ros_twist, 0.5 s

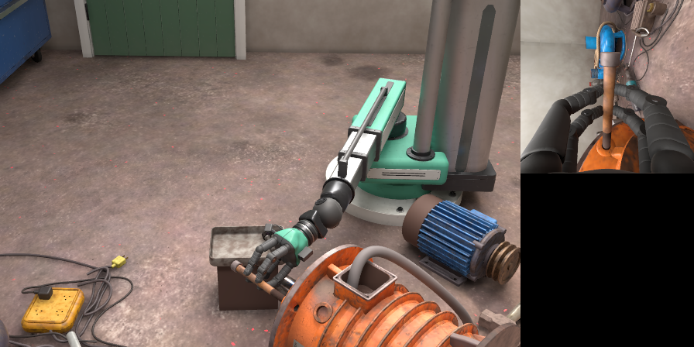R 432 850 284, 66 71 -24, -12 -21 -97, 9, tips 18 -10 146, 18 15 146, -18 13 145, -18 -12 145. Camera 349 1907 1184, 6 -86 -51, -100 -6 -1

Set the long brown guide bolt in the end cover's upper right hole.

twist: {linear: {x: -0.008, y: 0.006, z: 0.001}, angular: {x: 0.00, y: 0.00, z: 0.00}}
gripper: {position: 0.000}
thumb: {thumb_x: 0.000, thumb_y: 0.000, thumb_z: 0.000}
index: {index_x: 0.000, index_y: 0.000, index_z: 0.000}
middle: {middle_x: 0.000, middle_y: 0.000, middle_z: 0.000}
ring: {ring_x: 0.000, ring_y: 0.000, ring_z: 0.000}
